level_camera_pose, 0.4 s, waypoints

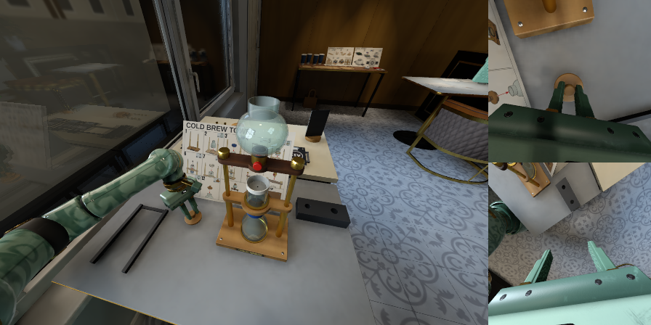R 375 55 264, 0 100 -2, 54 1 84, 68. L -183 497 331, 20 97 -17, -63 0 -78, 20. Base. Head 17 39. Camera 535, 0 63 78, 100 0 0
R594514316500600498554501584068 L454624333520597483437500422020 B500500500 E500500

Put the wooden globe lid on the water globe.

L466591340525595483443500418000 E500501
